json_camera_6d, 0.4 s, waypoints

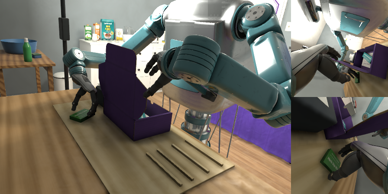R -244 51 829, -24 97 -6, 87 19 -46, 76, tips 15 0 125, 21 93 126, 4 91 125. L 10 -41 580, -54 49 68, -13 76 -64, 70, tips 15 -4 124, 21 -89 125, 4 -89 125. Base. Camera 383, 8 -94 -34
{"right": {"position": [-0.244, 0.051, 0.829], "rotation": [0.437, 0.164, 0.884, 0.866, 0.187, -0.463], "gripper": 0.076, "thumb": [0.015, 0.000, 0.125], "index": [0.021, 0.093, 0.126], "middle": [0.004, 0.091, 0.125]}, "left": {"position": [0.010, -0.041, 0.580], "rotation": [0.832, 0.435, 0.344, -0.129, 0.756, -0.642], "gripper": 0.070, "thumb": [0.015, -0.004, 0.124], "index": [0.021, -0.089, 0.125], "middle": [0.004, -0.089, 0.125]}, "base": [0.000, 0.000, 0.000]}

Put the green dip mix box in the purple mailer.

{"right": {"position": [-0.246, 0.068, 0.835], "rotation": [0.437, 0.164, 0.885, 0.866, 0.189, -0.463], "gripper": 0.067, "thumb": [0.015, 0.008, 0.125], "index": [0.021, 0.087, 0.126], "middle": [0.004, 0.087, 0.125]}, "left": {"position": [0.010, -0.041, 0.580], "rotation": [0.832, 0.435, 0.345, -0.129, 0.756, -0.642], "gripper": 0.069, "thumb": [0.016, -0.004, 0.124], "index": [0.021, -0.089, 0.125], "middle": [0.004, -0.089, 0.125]}, "base": [0.000, 0.000, 0.000]}
